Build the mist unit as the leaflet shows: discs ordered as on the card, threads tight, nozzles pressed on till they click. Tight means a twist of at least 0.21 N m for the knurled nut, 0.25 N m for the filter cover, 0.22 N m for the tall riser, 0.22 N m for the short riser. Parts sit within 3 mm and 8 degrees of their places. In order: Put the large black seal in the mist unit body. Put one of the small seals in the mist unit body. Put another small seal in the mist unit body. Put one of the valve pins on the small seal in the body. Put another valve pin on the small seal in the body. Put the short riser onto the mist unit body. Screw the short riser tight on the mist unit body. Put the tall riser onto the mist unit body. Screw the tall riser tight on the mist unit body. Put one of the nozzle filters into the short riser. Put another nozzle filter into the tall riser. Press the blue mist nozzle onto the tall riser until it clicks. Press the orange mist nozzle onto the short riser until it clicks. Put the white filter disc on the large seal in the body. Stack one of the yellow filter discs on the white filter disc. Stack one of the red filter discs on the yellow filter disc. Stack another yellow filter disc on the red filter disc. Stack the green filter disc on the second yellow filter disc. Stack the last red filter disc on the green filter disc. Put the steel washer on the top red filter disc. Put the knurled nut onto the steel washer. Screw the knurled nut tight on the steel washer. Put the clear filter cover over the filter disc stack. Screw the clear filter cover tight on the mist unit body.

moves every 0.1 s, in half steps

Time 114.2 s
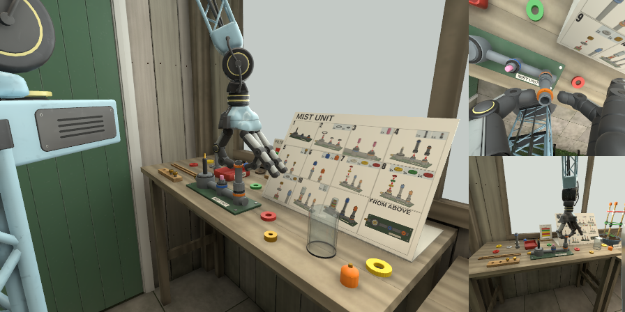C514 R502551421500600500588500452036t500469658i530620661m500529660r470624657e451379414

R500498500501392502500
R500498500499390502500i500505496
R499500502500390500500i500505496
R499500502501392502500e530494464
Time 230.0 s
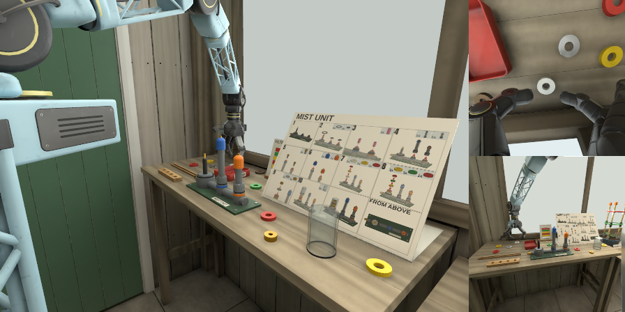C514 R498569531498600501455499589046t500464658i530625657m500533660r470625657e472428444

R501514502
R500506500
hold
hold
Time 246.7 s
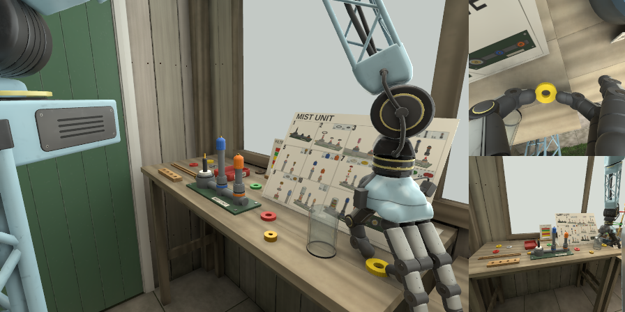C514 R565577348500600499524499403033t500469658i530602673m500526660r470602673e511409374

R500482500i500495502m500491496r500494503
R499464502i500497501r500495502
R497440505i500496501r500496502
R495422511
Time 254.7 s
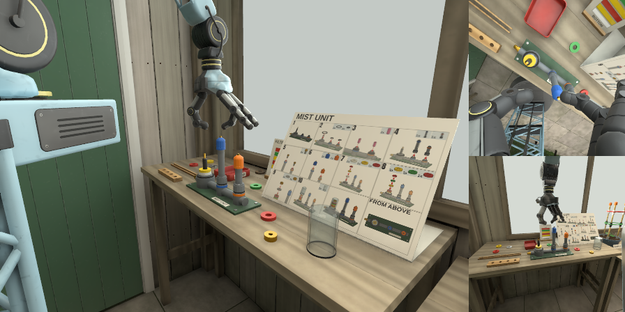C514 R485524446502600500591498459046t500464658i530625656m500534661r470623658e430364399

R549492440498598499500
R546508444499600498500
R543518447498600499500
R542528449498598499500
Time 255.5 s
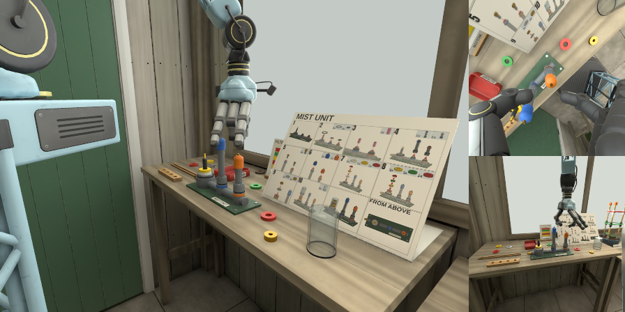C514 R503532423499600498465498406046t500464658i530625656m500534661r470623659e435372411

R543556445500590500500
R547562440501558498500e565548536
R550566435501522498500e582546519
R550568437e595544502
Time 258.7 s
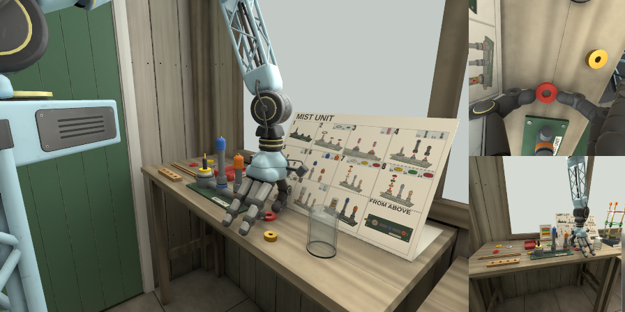C514 R521577401499600499427498431033t500470658i530625656m500526660r470622660e480402419

Rm500495500
Rt500499499i500499501m500498499
Rt500501498i500496503m500495497r500501499
R500500500t500503498i500493506m500492496r500496503
Ri500493506m500493497r500492506
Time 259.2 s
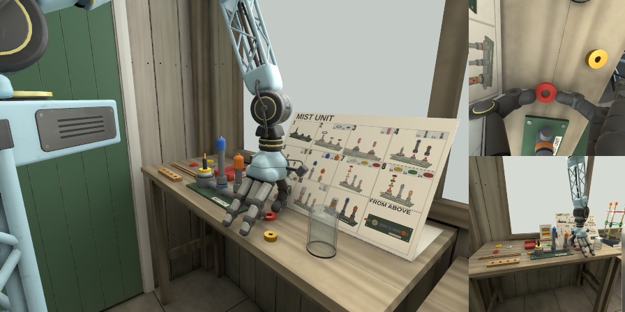C514 R521577401499600499427498431032t500469658i530622659m500525660r470620661e480402419

Rt500505498i500492506r500492506
Ri500492506m500493498r500495504
Ri500492506r500499501
Ri500492505
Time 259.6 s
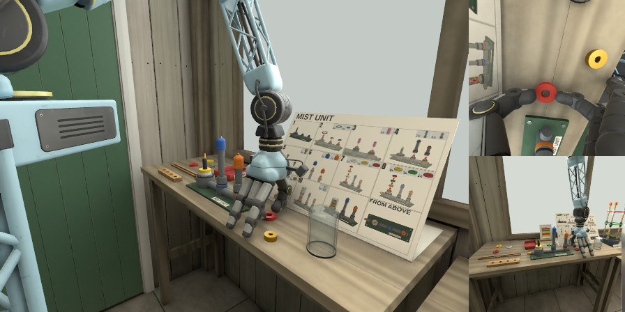C514 R521577401499600499427498431032t500469658i530612667m500525660r470609670e480402419

Ri500492505r500499500
Ri500492505
R500498500t500506498i500492505m500491496
R499484502i500492504r500502499
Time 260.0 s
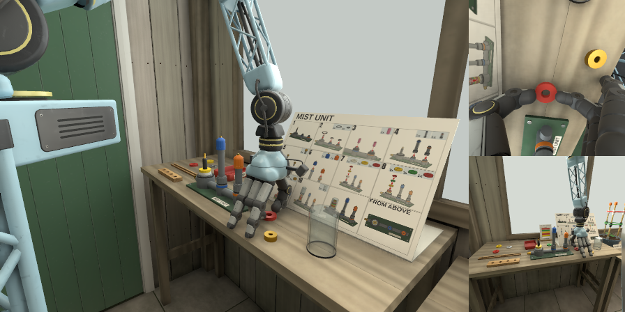C514 R521577401499600498427498431032t500469658i530604672m500525660r470605672e480402419

R498470508500496500500t500507498i500494503m500490496
R491458527500478500500i500496502
R487454550500456500500i500496502
R483450566500436500500t500506497
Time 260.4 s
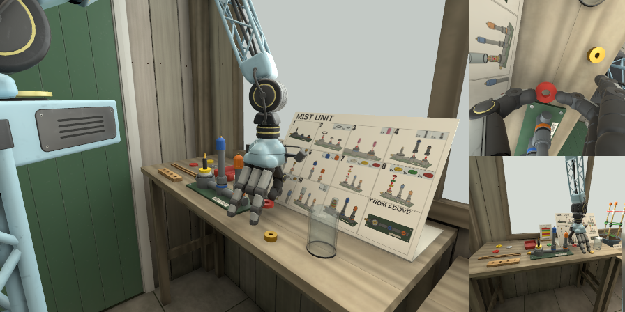C514 R520569407499600498440498420032t500470659i530597676m500525661r470608671e471396421

R480448569500424500500m500491496
R480446569500418500500
R480448569499412502500
R477448571499408502500
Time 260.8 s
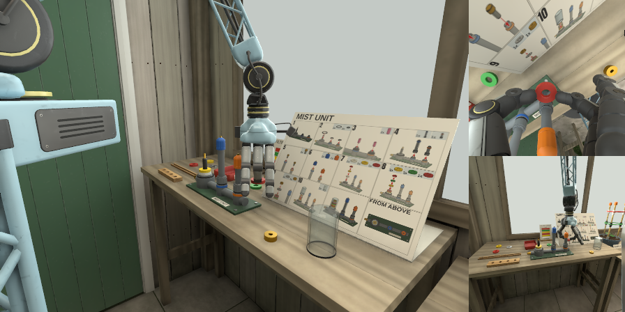C514 R515557422500600498498498400032t500470659i530595676m500525661r470608670e459388420

R473450570499406502500
R470452569502406501500
R464454567502404501500
R456458565499404502500
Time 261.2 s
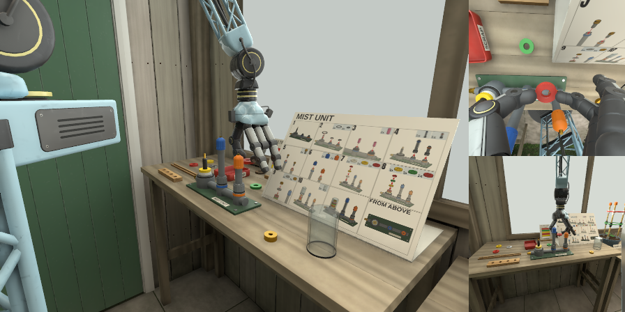C514 R509547437502600499565498424032t500470659i530595677m500525661r470608670e451380415

R448464563499406502500
R439472558499410502500
R432480553501412502500
R424488546501416502500
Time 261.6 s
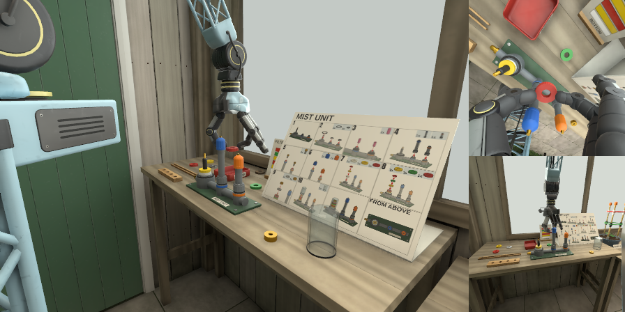C514 R496540450502600499599498484032t500470659i530595677m500525661r470608670e445375411

R421494539500422500500
R425498534500436500500
R432500530501450502500
R444500525501472502500
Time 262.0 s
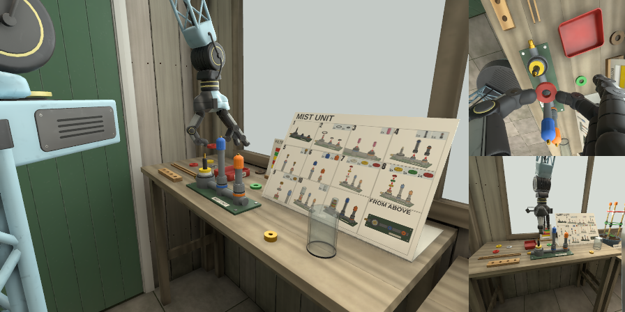C514 R480540458503600501594497534032t500470659i530595677m500525661r470608670e440372410

R456500519
R472508511
R491514504
hold
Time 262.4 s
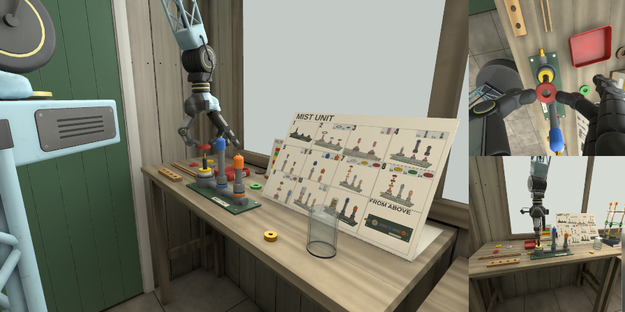C514 R473541460502600501593498538032t500470659i530595677m500525661r470608670e438373412

hold
hold
hold
hold
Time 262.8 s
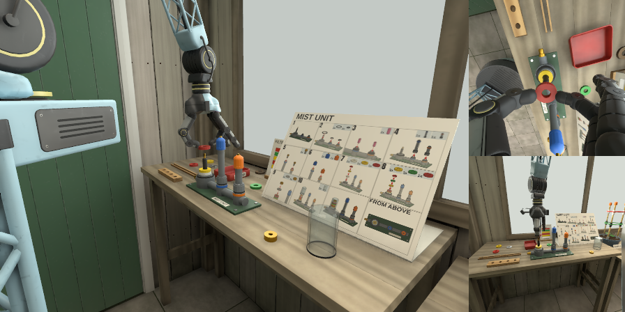C514 R473541460502600501593498537032t500470659i530595677m500525661r470608670e438373412

R500514500
R498530499
R500542500
R500544500
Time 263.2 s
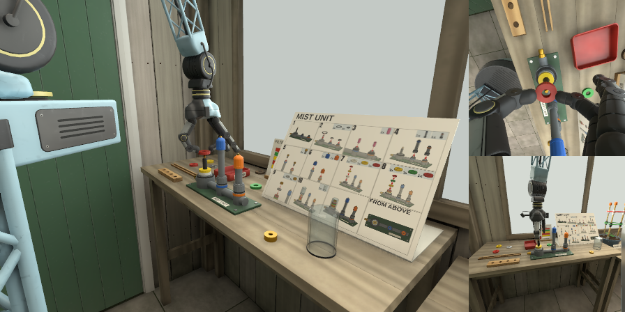C514 R473547460502600501593498537032t500470659i530595677m500525661r470608670e441376416

R500546500
R500544500
R501536498
R501528498
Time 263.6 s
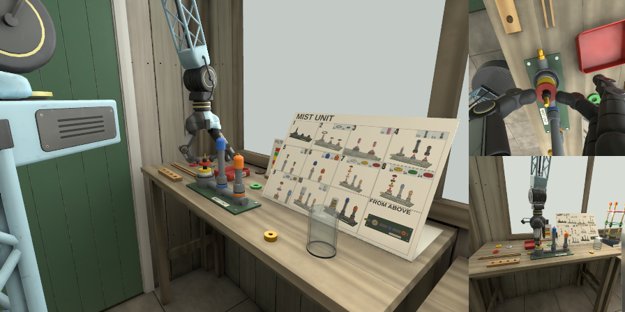C514 R473556460502600501593498538032t500470658i530595677m500525661r470608670e444382422

R498520499
R498514499
hold
hold
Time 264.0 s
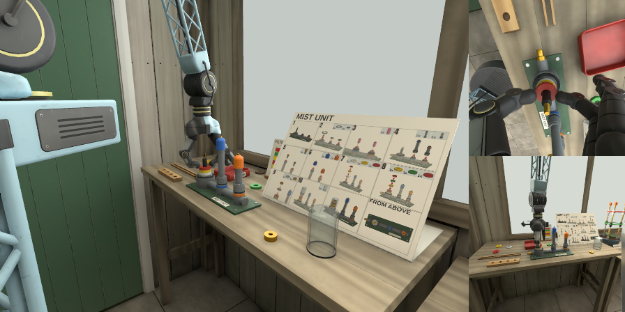C514 R473559460502600501593498537032t500470658i530595677m500525661r470608670e446384424

hold
R500500500t500504498m500493497
Rt500501499m500497499
Rt500499500m500501500
hold
Rt500499500m500502500
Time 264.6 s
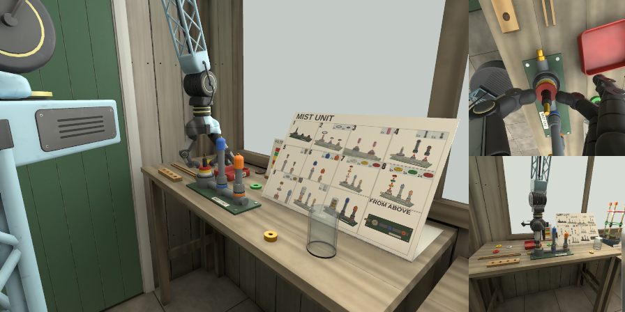C514 R473559460502600501593498537033t500470658i530595677m500526661r470608670e446384424

Rt500497500i500510495m500504500r500505496
Rt500494500i500517491m500507500r500507495
Rt500495500i500522486r500513490
Ri500519487
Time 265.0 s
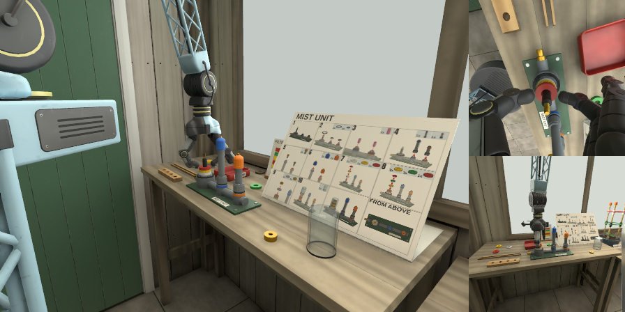C514 R473559460502600501593498537043t500465658i530610669m500532661r470613667e446384424

Rr500509493
Ri500508493m500501499r500505495
Rr500504496
R500498500
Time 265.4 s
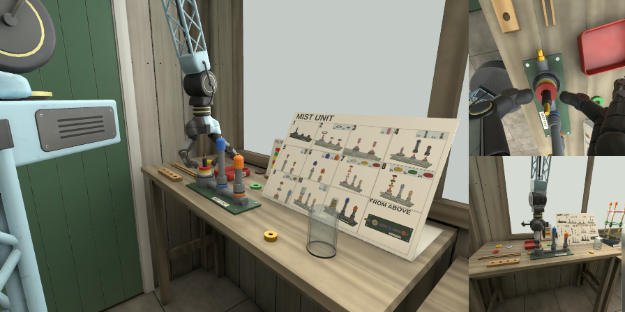C514 R473559460502600501593498537046t500464658i530623659m500533660r470622659e446384424

R499488502i500502498
R496480509
R485488533500504500500e485500509
R474504561498510499500e475516531
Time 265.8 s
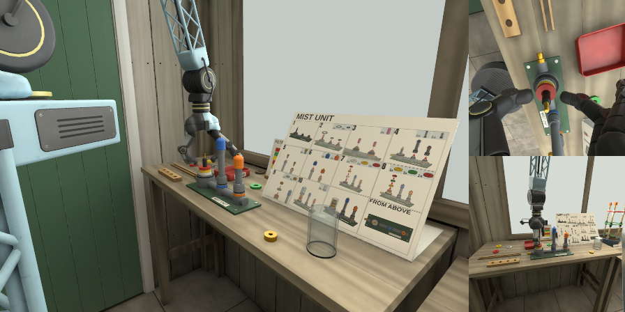C514 R472557464502600501593498536046t500464658i530624657m500533660r470624657e444383423

R465514586498518499500e460530549
R459514601500526500500e448536557
R457512607500530500500
R459514609500530500500
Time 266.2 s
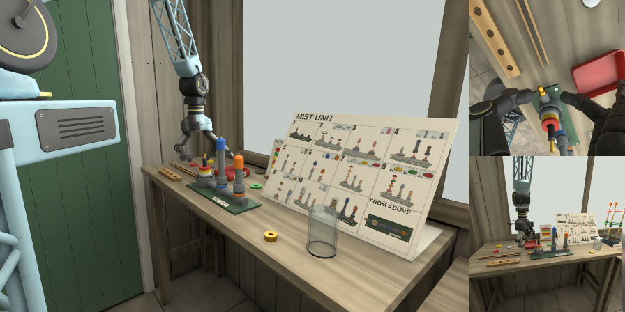C514 R463559484502600500598499519046t500464658i530624657m500533660r470624657e433390435

R467514611502532499500
R474514613502534499500
R486514616501534498500
R496516617501534498500
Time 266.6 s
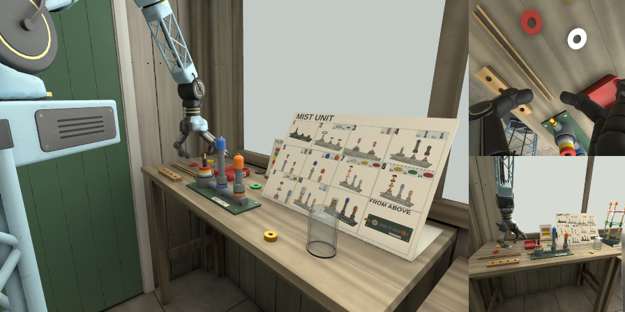C514 R458562509502600499600498493046t500464658i530624657m500533660r470624657e423403448

R509516614502532499500
R522514611502530499500
R531512603502528501500
R533512595502524501500
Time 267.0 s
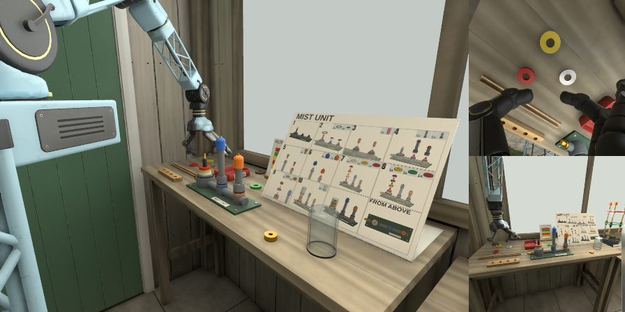C514 R461565533502600498595498470046t500464658i530624657m500533660r470624657e420420458

R531510580502518499500
R527510569502512499500
R521512553504506499500
R517514538
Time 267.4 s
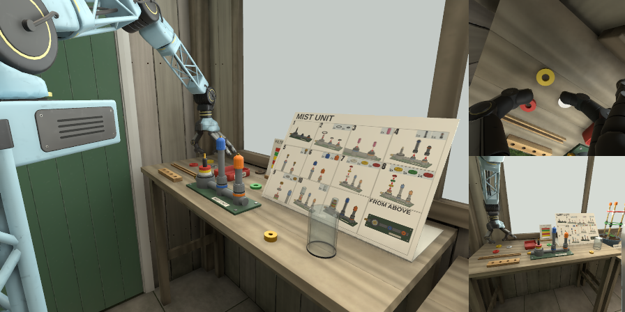C514 R467568549502600498592498461046t500464658i530624657m500533660r470624657e423434464

R509514521502500501500
R502516507
hold
hold
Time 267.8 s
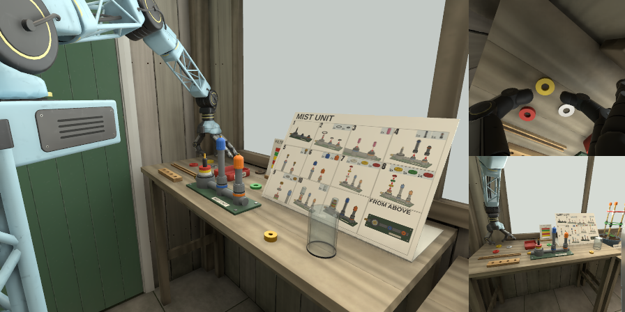C514 R468571551502600499592498461046t500464658i530624657m500533660r470624657e425438466

hold
hold
hold
R498514501
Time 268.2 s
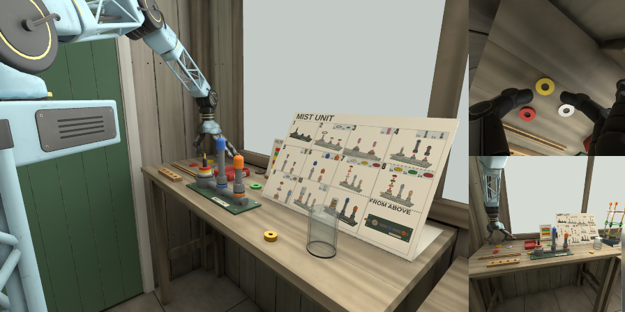C514 R468570551502600499592498461046t500464658i530624657m500533660r470624657e425438465

R497528503
R498536501
R499530502
R500522500
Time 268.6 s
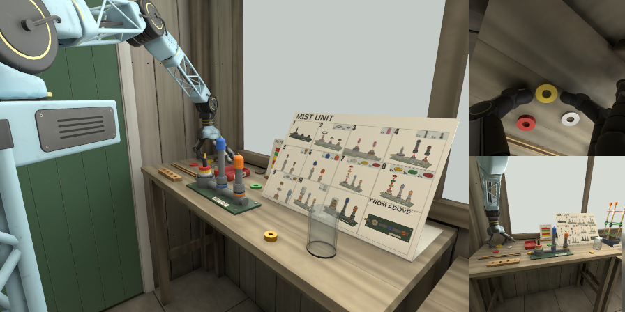C514 R468577552502600499592498461046t500464658i530624657m500533660r470624657e425443467

R500516500
hold
hold
R501496498m500499500
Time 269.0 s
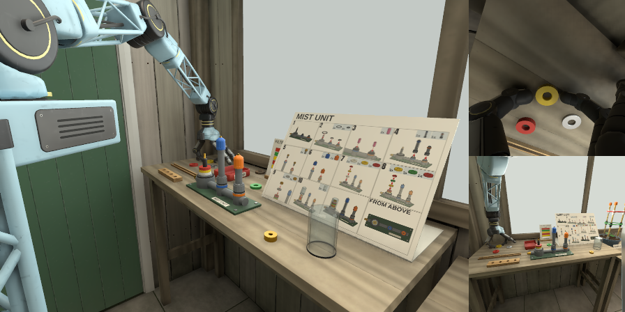C514 R467578552501600499592498461046t500464657i530624657m500533660r470624657e425444467

R501488498t500503500m500495500
R501488498
Rt500503500m500495500
Rt500505500m500495500
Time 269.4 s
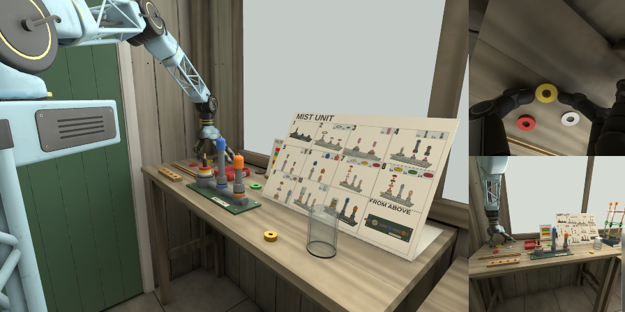C514 R468577552502600499592498461038t500467658i530624657m500528660r470624657e425442467

Rt500505500m500495500
Rt500505500m500495500
Rt500501500m500499500
Rt500500499i500499501m500497498r500499501
